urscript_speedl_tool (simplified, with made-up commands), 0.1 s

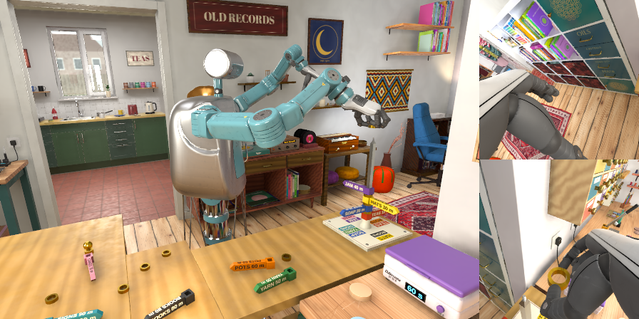R 443 159 931, 45 84 31, 57 0 -82, 16, tips 16 25 106, 17 66 107, 6 44 64. L 363 64 1419, 0 100 0, -99 0 17, 96, tips 15 12 123, 21 -106 124, 4 -106 125. Base. Camera 559, -1 26 97, 100 3 0

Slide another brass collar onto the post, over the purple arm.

right: speedl(in_tool([0.000, 0.000, 0.000, 0.00, 0.00, 0.00]), a=5)
right: rq_move(220)
right: set_thumb([0.000, 0.000, 0.000])
right: set_index([0.000, 0.000, 0.000])
right: set_middle([0.000, 0.000, 0.000])
left: speedl(in_tool([0.000, 0.000, 0.000, 0.00, 0.00, 0.00]), a=5)
left: rq_move(0)
left: set_thumb([0.000, 0.000, 0.000])
left: set_index([0.000, 0.000, 0.000])
left: set_middle([0.000, 0.000, 0.000])
set_base([0.012, 0.007, 0.17])
